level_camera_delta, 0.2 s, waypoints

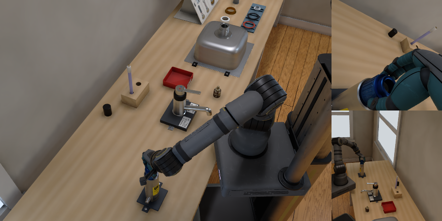R -46 943 563, -1 100 -1, -43 0 90, 34, tips 13 13 104, 18 59 105, 4 60 105. Base. Camera 1138, 0 75 66, 100 -1 0

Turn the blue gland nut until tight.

R503502499500600499485t500524495i499484495m500492498 B500500500
